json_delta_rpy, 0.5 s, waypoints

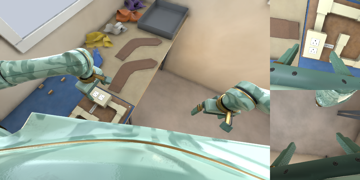R 277 -299 114, -1 0 -100, 0 100 0, 110. L 316 222 143, 1 0 -100, -93 36 -1, 84. Base. Camera 92 8 645, 45 6 -89, 14 -99 0

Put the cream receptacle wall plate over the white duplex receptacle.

{"right": {"position": {"x": -0.1, "y": 0.1, "z": 0.1}}, "left": {"position": {"x": 0.0, "y": 0.2, "z": 27.1}, "rotation": {"roll": 0.0, "pitch": 0.1, "yaw": 0.0}}}
